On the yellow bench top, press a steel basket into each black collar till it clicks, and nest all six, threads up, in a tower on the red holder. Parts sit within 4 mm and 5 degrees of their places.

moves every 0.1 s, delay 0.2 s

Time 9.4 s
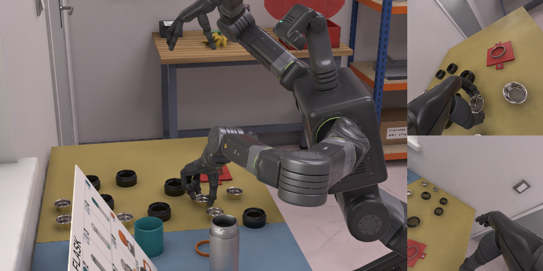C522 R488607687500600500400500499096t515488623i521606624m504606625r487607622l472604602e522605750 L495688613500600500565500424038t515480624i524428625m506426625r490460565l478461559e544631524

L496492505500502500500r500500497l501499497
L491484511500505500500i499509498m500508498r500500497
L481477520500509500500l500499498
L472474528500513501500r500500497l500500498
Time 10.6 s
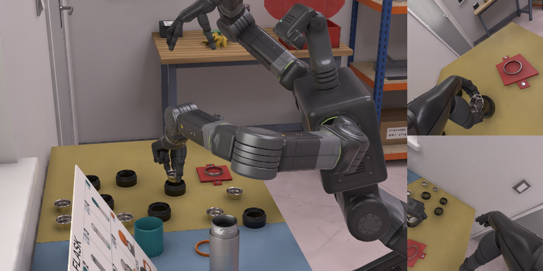C522 R488607687500600500400500499096t515488623i521606624m504606625r487607622l472604602e522605750 L476680631500600500540500408034t515478624i524430625m506428625r490459557l478459552e523625541

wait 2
L501500501t501492498i499504499m500504499
L502502502t500500501i500501500m500501500
L502503501t500501500i500499500m500499500
Lt500501500i500498500m500498500
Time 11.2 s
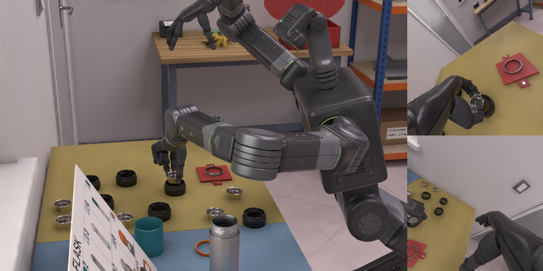C522 R488607687500600500400500500096t515488623i521606624m504606625r487607622l472604602e522605750 L476681631500600500540500408035t515479624i524429625m506428625r490458556l478458551e523625541

L500498501t500501499i500497500m500497500
L500496503501500500500t500502500i500497500m500497500
L498495508503500501500t500508500i500491500m500492500r500501504l500502502
L495495513506500503500l501503503
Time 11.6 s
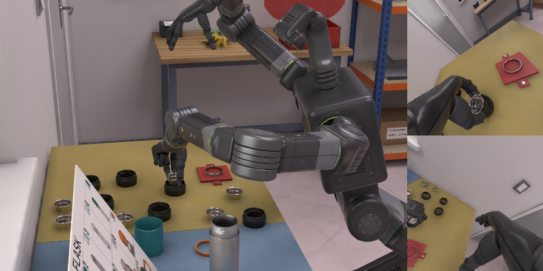C522 R488607687500600500400500500096t515488623i521606624m504606625r487607622l472604602e522605750 L476682631500600500540500408039t515481624i524427625m506426625r490458556l478458551e523625541

L494497516506500503500t500505500r500503505l501502505
L494501514506500503500m500498500r500501505l500500504
L497508509r500501504l500500503
L499515504502500501500r500499503
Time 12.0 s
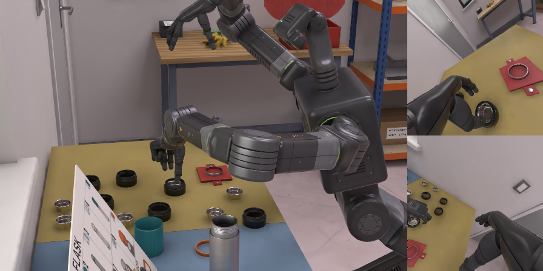C522 R488607687500600500400500500096t515488623i521606624m504606625r487607622l472604602e522605750 L474680637497600507540508409055t515488624i524419625m506418625r490460561l479461555e520627543

L501517501r500500502l500500502e497507501
L501517500r500500502e497505502
L501515500l500500502e498503501
L501513500
